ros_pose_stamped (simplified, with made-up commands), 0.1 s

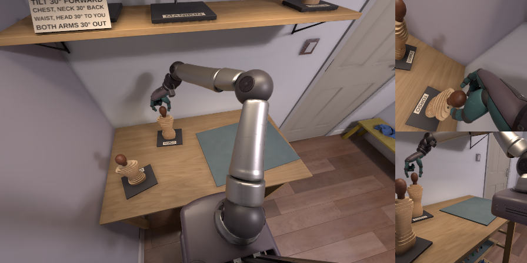R 619 203 267, 1 -2 -100, 20 98 -1, 35, tips 15 12 124, 15 82 125, 6 44 74, -10 40 66, -21 39 59. Base. Camera 17 137 805, 61 -13 -79, -21 -98 0
pose: {position: {x: 0.6189, y: 0.2030, z: 0.2667}, orientation: {x: 0.099, y: 0.995, z: -0.008, w: 0.005}}
gripper: {position: 0.0353}
thumb: {thumb_x: 0.0151, thumb_y: 0.0122, thumb_z: 0.1243}
index: {index_x: 0.0148, index_y: 0.0815, index_z: 0.1251}
middle: {middle_x: 0.0064, middle_y: 0.0435, middle_z: 0.0741}
ring: {ring_x: -0.0098, ring_y: 0.0401, ring_z: 0.0658}
little: {little_x: -0.0215, little_y: 0.0390, little_z: 0.0593}
base: {forward: 0.0000, left: 0.0000, turn_left: 0.000}

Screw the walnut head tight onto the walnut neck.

pose: {position: {x: 0.6196, y: 0.2007, z: 0.2668}, orientation: {x: -0.188, y: 0.982, z: -0.001, w: 0.003}}
thumb: {thumb_x: 0.0150, thumb_y: 0.0124, thumb_z: 0.1243}
index: {index_x: 0.0148, index_y: 0.0813, index_z: 0.1250}
middle: {middle_x: 0.0064, middle_y: 0.0435, middle_z: 0.0742}
ring: {ring_x: -0.0098, ring_y: 0.0400, ring_z: 0.0655}
little: {little_x: -0.0213, little_y: 0.0390, little_z: 0.0593}
base: {forward: -0.0001, left: -0.0002, turn_left: 0.000}
